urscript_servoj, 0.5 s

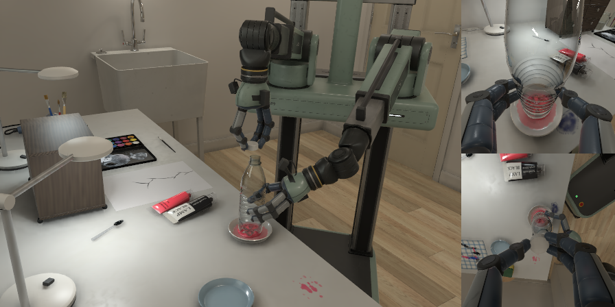R joints 2 100 117 0 -100 -146, 579 -185 254, 1 0 -100, -82 57 -1, 21, tips 0 -19 145, 12 18 146, -12 19 146. L joints -17 67 102 69 -51 -6, 572 -171 80, 25 -83 -50, -96 -28 0, 55, tips 0 37 145, 12 -35 146, -12 -35 146. Torso joints 632. Camera 1498 0 623, -89 -23 -39, -26 97 2
servoj([0.0264, 1.7518, 0.117, -0.0021, -1.7454, -2.5559]) # right
rq_move(213) # right
set_thumb([0.000, -0.019, 0.145]) # right
set_index([0.012, 0.018, 0.146]) # right
set_middle([-0.012, 0.019, 0.146]) # right
servoj([-0.2897, 1.1778, 0.102, 1.2044, -0.8907, -0.1066]) # left
rq_move(144) # left
set_thumb([0.000, 0.037, 0.145]) # left
set_index([0.012, -0.035, 0.146]) # left
set_middle([-0.012, -0.035, 0.146]) # left
set_torso([0.632])

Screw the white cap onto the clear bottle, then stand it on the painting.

servoj([0.0116, 1.7300, 0.111, 0.0001, -1.7247, -2.5450]) # right
rq_move(243) # right
set_thumb([0.000, 0.007, 0.132]) # right
set_index([0.012, -0.002, 0.138]) # right
set_middle([-0.012, -0.003, 0.138]) # right
rq_move(174) # left
set_thumb([0.000, 0.017, 0.141]) # left
set_index([0.012, -0.019, 0.143]) # left
set_middle([-0.012, -0.019, 0.143]) # left
